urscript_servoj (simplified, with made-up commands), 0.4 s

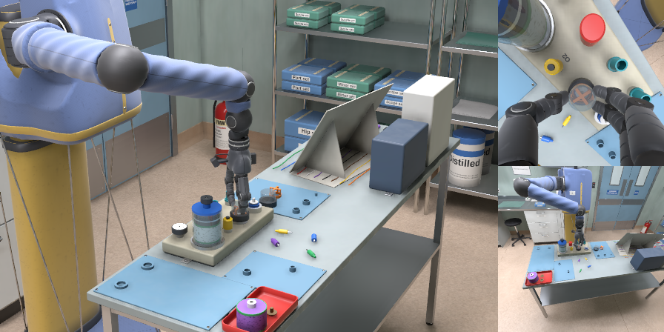R joints 97 26 -111 110 -71 -1 37, 676 -55 60, 0 1 -100, -72 70 1, 39, tips 0 -31 176, 15 30 178, -15 31 178. Torso joints 794. Base. Camera 1766 -1875 1052, -46 80 -38, 87 50 0
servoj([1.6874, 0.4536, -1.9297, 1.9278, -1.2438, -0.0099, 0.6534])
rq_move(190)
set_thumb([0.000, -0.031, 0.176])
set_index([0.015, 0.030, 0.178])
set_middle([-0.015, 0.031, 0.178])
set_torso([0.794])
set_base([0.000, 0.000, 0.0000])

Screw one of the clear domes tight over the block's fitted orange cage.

servoj([1.6415, 0.4647, -1.8641, 1.9218, -1.3039, -0.0308, 1.4553])
rq_move(215)
set_thumb([0.000, -0.009, 0.169])
set_index([0.015, 0.015, 0.173])
set_middle([-0.015, 0.014, 0.173])
set_torso([0.793])
set_base([0.000, 0.000, 0.0003])
